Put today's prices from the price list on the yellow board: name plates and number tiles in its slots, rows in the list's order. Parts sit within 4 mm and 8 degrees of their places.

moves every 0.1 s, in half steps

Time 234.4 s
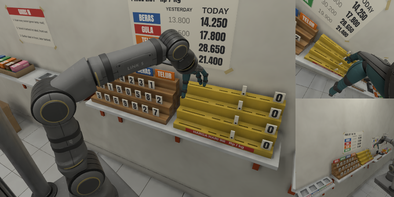C535 R527599397500600500574500568080t513490603i518589604m503590605e440566345

R502500500
Rm500499500
Ri498500500m500484499
Ri496500500m500463488
Ri496500500m501453468
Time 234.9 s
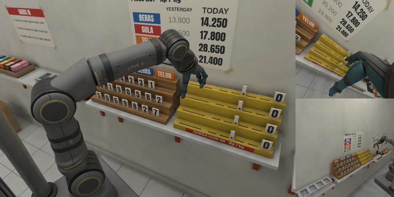C535 R527599397500600500574500568073t513490603i515589604m503563600e440566345

Ri497500500m502464463
Rm501483472
hold
Rm500498494
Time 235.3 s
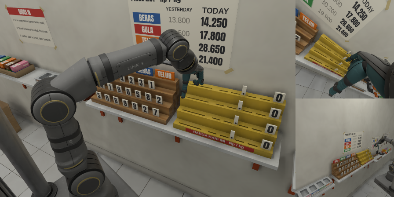C535 R527599397500600500574500568060t513490603i513589604m505537566e440566345

Rm500500496
R500500500502504496500t500506501i500495501
R500500500507510492500t500511501i500489501
R500500498509512491500t500512501i500488501
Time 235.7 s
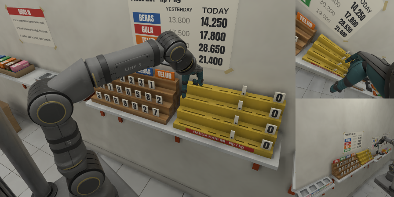C535 R527599397502600502575497566052t513495604i513583605m505537563e438566344

Rt500513500i500487500
Rt500512500i500487500
Rt500512500i500488500
Rt500513500i500488500
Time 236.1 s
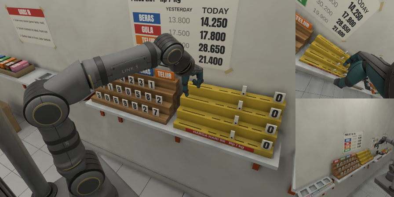C535 R527599396505600504577494563027t513511605i513566605m505537563e436566343

Rt500511500i500488500
Rt500508500i500489500
Rt500509500i500495500
Rt500503500i500496500
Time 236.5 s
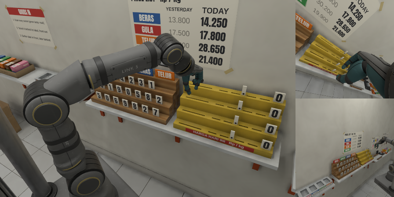C535 R527599396505600504577494563012t513521605i513555605m505537562e436566343

Rt500504500
Rt500501499i500497499
Rt500502499i500497499m500500499
Ri500498500m501500500
Rt500502500m500500499
Rm500500499 B501500501
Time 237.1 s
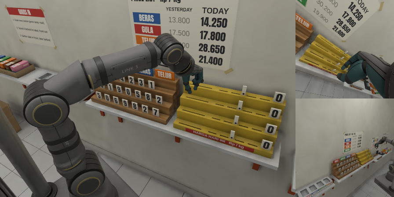C535 R527599396505600504577494563006t513525604i513551605m505537562e436566343

Rm500500498 B509502508
R504500502t500499500m500500501 B521506519
Rt499500500i499502500 B535511532
B546514542
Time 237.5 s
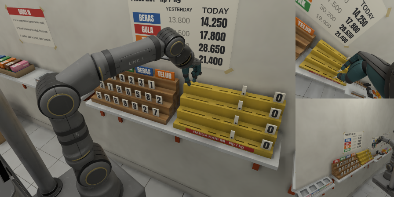C535 R529599413505600505573493568006t513526604i513552605m505537562e441566351

B554517549
B557518552
B557518552
B552516548
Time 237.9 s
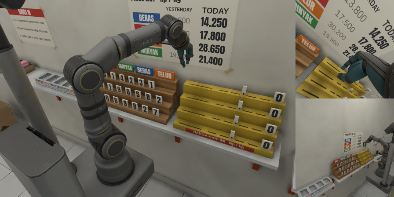C535 R528599445504600505563494577006t512526604i513553605m505537562e450566374

B544513540
B532510529
B518505516
hold
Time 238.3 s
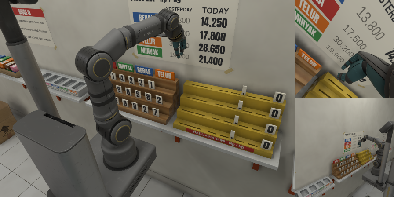C535 R525600467504600505556494583006t512526604i513553605m505537562e453566389

hold
hold
hold
R502500502
